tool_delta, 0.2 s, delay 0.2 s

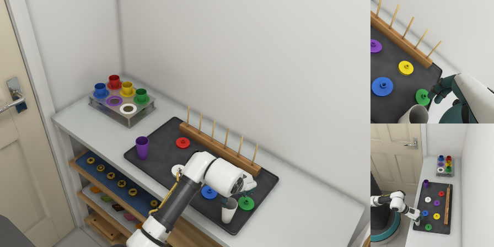R 177 826 597, 0 100 0, 62 0 79, 56, tips 15 11 124, 24 82 125, 6 82 126, -10 41 66, -22 39 60. Base. Camera 1815, 3 67 74, 100 -5 0

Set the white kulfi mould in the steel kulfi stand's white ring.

R502504502501500500501t499499500i500500500m500500500r500500500l500500500 B499500498
